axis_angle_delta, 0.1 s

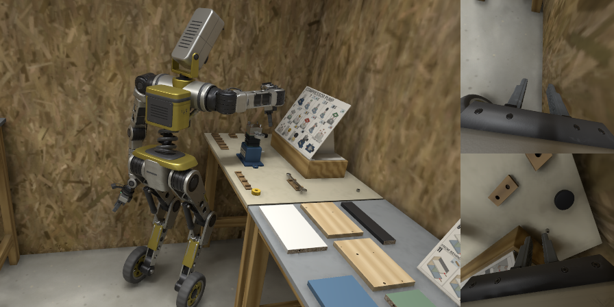R 586 -241 910, 8 -23 -97, 94 34 -1, 20. L 20 412 367, -23 46 -86, 83 56 8, 40. Base. Camera -1232 -899 1448, 84 41 -36, 48 -87 11

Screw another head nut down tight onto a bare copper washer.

right position: 2.7 -2.9 -3.4; rotation: -0.88 -0.45 -0.15 3.5
left position: 0.0 0.0 0.0
base: 0.0 0.0 0.0
